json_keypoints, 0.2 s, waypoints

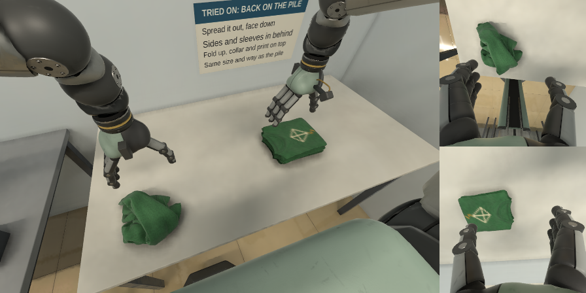R 472 -383 281, 0 0 -100, 0 100 0, 126, tips 0 -75 145, 23 74 147, 0 74 147, -23 74 147. L 419 77 272, 0 0 -100, 6 -100 0, 119, tips 0 69 145, 23 -67 147, 0 -67 147, -23 -67 147. Base. Head -18 50. Camera 127 -27 645, 61 -20 -77, -31 -95 0
{"right": {"points": [472.7, -383.6, 400.9, 472.4, -456.3, 280.7, 472.4, -310.2, 281.1], "thumb": [0.0, -75.3, 145.1], "index": [23.0, 73.6, 146.7], "middle": [0.0, 73.6, 146.7], "ring": [-23.0, 73.6, 146.7]}, "left": {"points": [419.0, 76.5, 392.2, 422.7, 7.6, 272.0, 414.4, 146.1, 272.4], "thumb": [0.0, 69.4, 145.3], "index": [23.0, -67.0, 146.9], "middle": [0.0, -67.0, 146.9], "ring": [-23.0, -67.0, 146.9]}, "base": [0.0, 0.0, 0.000], "head": [-0.319, 0.875]}

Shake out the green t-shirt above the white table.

{"right": {"points": [473.0, -383.1, 400.9, 472.8, -456.1, 280.8, 472.8, -310.0, 280.9]}, "left": {"points": [432.7, 109.5, 366.5, 441.4, 50.0, 246.5, 424.8, 169.1, 246.5], "thumb": [0.0, 59.4, 145.3], "index": [23.0, -56.0, 146.9], "middle": [0.0, -56.0, 146.9], "ring": [-23.0, -56.0, 146.9]}, "base": [0.7, -0.5, -0.001]}
